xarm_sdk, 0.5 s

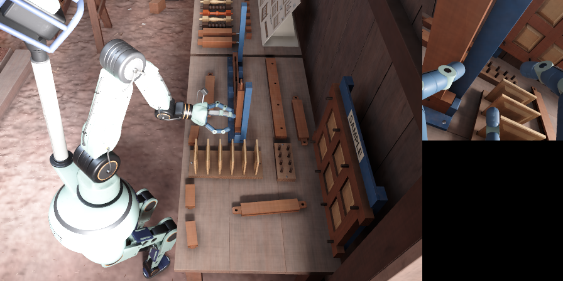R 463 -112 178, 75 -62 -22, -63 -77 3, 73, tips 0 -44 146, 38 22 147, -39 22 146. Base. Camera -173 -777 1289, 37 45 -81, 77 -63 0
arm.set_servo_cartesian([463.3, -112.1, 177.6, 171.3, -77.0, -30.8])
arm.set_gripper_position(435)
arm.move_thumb(0.0, -44.3, 146.2)
arm.move_index(38.1, 22.1, 146.5)
arm.move_middle(-38.7, 22.4, 146.4)
base.move(0.0, 0.0, 0.0)

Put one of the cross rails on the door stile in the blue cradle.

arm.set_servo_cartesian([457.7, -230.3, 172.1, 175.5, -55.4, -33.9])
arm.set_gripper_position(438)
arm.move_thumb(0.0, -44.2, 146.3)
arm.move_index(37.6, 21.6, 146.5)
arm.move_middle(-39.0, 22.7, 146.4)
base.move(0.0, 0.1, 0.0)
